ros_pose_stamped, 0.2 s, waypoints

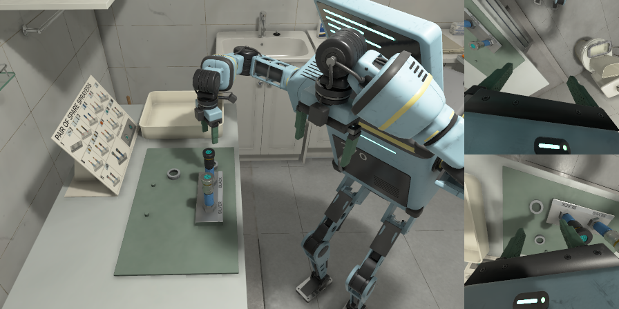R 367 -462 180, 0 0 -100, 21 98 0, 70. L 431 23 450, 0 0 -100, 0 100 0, 110. Base. Camera 955 336 912, -50 -58 -64, -75 66 0
right_pose: {position: {x: 0.3666, y: -0.4618, z: 0.1800}, orientation: {x: -0.108, y: -0.994, z: 0.001, w: 0.000}}
right_gripper: {position: 0.0696}
left_pose: {position: {x: 0.4311, y: 0.0227, z: 0.4501}, orientation: {x: 0.000, y: 1.000, z: 0.000, w: 0.000}}
left_gripper: {position: 0.1100}
base: {forward: 0.0000, left: 0.0000, turn_left: 0.000}

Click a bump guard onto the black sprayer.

right_pose: {position: {x: 0.3591, y: -0.4710, z: 0.1615}, orientation: {x: -0.061, y: -0.998, z: 0.000, w: 0.000}}
left_pose: {position: {x: 0.4311, y: 0.0227, z: 0.4500}, orientation: {x: 0.000, y: 1.000, z: 0.000, w: 0.000}}
base: {forward: 0.0001, left: 0.0001, turn_left: 0.000}
